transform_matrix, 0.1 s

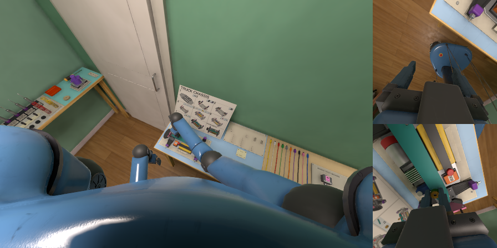R 475 107 888, 0 0 -100, -79 61 0, 20. L 255 250 904, 0 0 -100, 0 -100 0, 94. Base. Camera 96 7 1727, 49 5 -87, 11 -99 0
right matrix: -0.615 -0.789 0.001 0.475 -0.789 0.615 -0.001 0.107 0.000 -0.001 -1.000 0.888; gripper: 0.020
left matrix: 1.000 0.000 0.001 0.255 0.000 -1.000 0.000 0.250 0.001 0.000 -1.000 0.904; gripper: 0.094
base: 0.000 0.000 0.000

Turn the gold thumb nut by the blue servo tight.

right matrix: -0.614 -0.789 0.001 0.475 -0.789 0.614 -0.001 0.107 0.000 -0.001 -1.000 0.888; gripper: 0.035
